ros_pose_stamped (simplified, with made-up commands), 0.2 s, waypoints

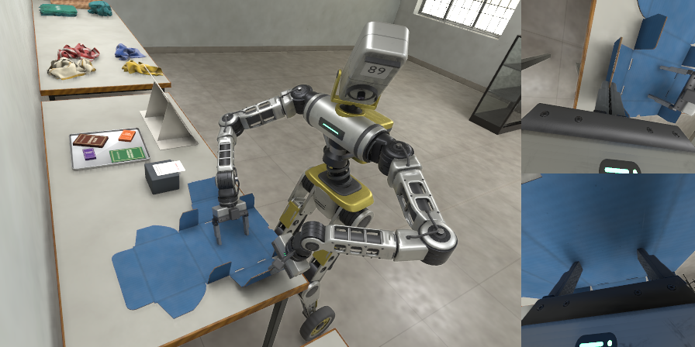R 441 -18 18, 2 44 -90, -100 5 0, 99. L 448 214 106, 16 -34 -93, -4 -94 34, 2. Base. Camera 922 635 892, -53 -62 -58, -82 56 14
right_pose: {position: {x: 0.4414, y: -0.0179, z: 0.0177}, orientation: {x: -0.670, y: 0.706, z: 0.157, w: 0.166}}
right_gripper: {position: 0.0994}
left_pose: {position: {x: 0.4483, y: 0.2136, z: 0.1059}, orientation: {x: 0.982, y: -0.006, z: 0.084, w: 0.171}}
left_gripper: {position: 0.0016}
base: {forward: 0.0000, left: 0.0000, turn_left: 0.000}

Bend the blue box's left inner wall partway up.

right_pose: {position: {x: 0.4405, y: -0.0178, z: 0.0000}, orientation: {x: -0.672, y: 0.706, z: 0.156, w: 0.161}}
right_gripper: {position: 0.0997}
left_pose: {position: {x: 0.4484, y: 0.1824, z: 0.1215}, orientation: {x: 0.989, y: -0.014, z: 0.082, w: 0.122}}
left_gripper: {position: 0.0000}
